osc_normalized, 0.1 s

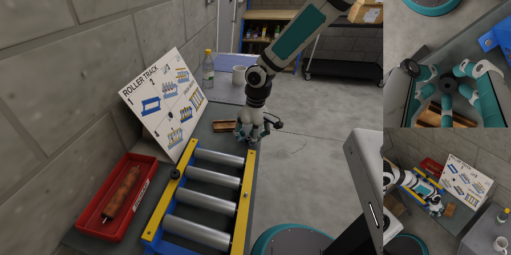R 428 -153 24, 0 0 -100, 100 2 0, 39, tips 0 -28 147, 26 -9 147, 16 22 146, -17 22 146, -26 -8 146. Base. Camera 425 426 527, 29 -72 -63, -94 -34 -5

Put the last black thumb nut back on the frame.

[0.000, 0.000, 0.000, 0.000, 0.000, 0.000, 0.51, 0.000, 0.008, 0.003, -0.011, 0.006, -0.003, 0.000, 0.000, 0.000, 0.000, 0.000, 0.000, 0.007, 0.001, 0.000, 0.000, 0.000, 0.000]
